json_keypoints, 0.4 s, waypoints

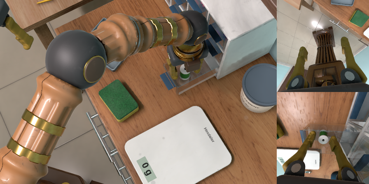R 539 -441 53, -1 1 -100, 55 -84 -1, 42. L 426 -64 254, 0 0 -100, 0 -100 0, 100. Camera 125 -504 999, 32 16 -93, 29 -95 -6
{"right": {"points": [540.2, -442.2, 173.3, 522.4, -415.3, 53.6, 556.5, -467.5, 53.0]}, "left": {"points": [425.6, -64.3, 374.2, 425.6, -124.0, 254.1, 425.6, -4.0, 254.3]}}

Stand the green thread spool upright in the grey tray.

{"right": {"points": [539.7, -441.2, 164.0, 522.2, -414.5, 44.2, 556.3, -466.7, 43.8]}, "left": {"points": [425.5, -64.1, 374.3, 425.5, -123.9, 254.1, 425.5, -3.9, 254.4]}}
